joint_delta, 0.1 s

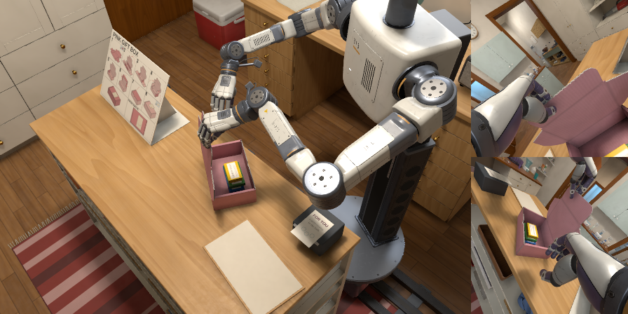R joints -2 53 -5 106 91 -56 -51, 467 -289 976, 14 22 -97, 54 80 26, 34, tips 15 23 124, 21 71 125, 4 72 125, -12 71 122, -27 74 109. L joints 71 14 -84 102 13 -79 75, 593 -76 1105, 40 -5 -91, -88 23 -40, 0, tips 15 -38 124, 21 -51 126, 3 -50 125, -13 -49 122, -28 -50 110. Torso joints 830. Base. Camera 732 832 2092, -15 -62 -77, -95 32 -7

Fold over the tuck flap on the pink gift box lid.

R503499498498500499500499i500500500m500500500r500500500l500500500 L466510459532351497557501t501488495i499509497m500504498r501503499l501501500 B500500500
